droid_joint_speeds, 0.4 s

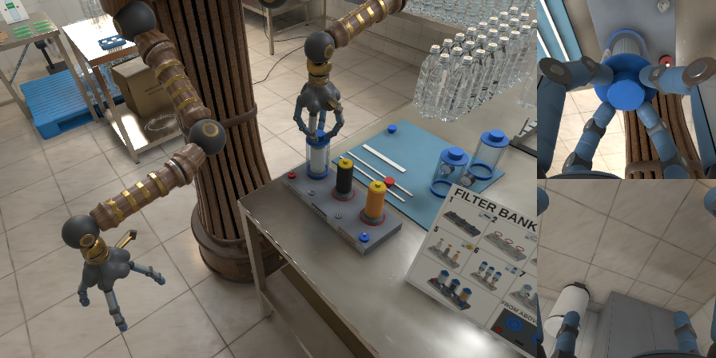R joints -16 58 89 88 -57 -90 -62, 625 -554 -7, 0 0 -100, 99 -17 0, 195, tips 0 -110 179, 109 0 179, 0 109 179, -109 0 179. L joints 51 97 -99 131 89 -78 -146, 515 171 218, 0 0 -100, 70 -72 1, 46, tips 0 33 179, 34 0 178, 1 -32 178, -31 0 178. Torso joints 440. Base. Camera 1322 -325 924, -68 26 -69, 43 90 -8

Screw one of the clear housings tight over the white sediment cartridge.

[0.00, 0.01, -0.01, 0.01, -0.01, -0.01, 0.00, 0.00, 0.000, 0.000, 0.000, 0.000, 0.000, 0.000, 0.000, 0.000, 0.000, 0.000, 0.000, 0.000, -0.01, 0.03, 0.00, -0.01, 0.03, 0.01, 1.78, 0.74, 0.000, -0.003, 0.001, -0.005, 0.000, -0.001, -0.003, -0.003, -0.001, 0.000, 0.000, 0.000, -0.007, 0.000, 0.000, 0.000]
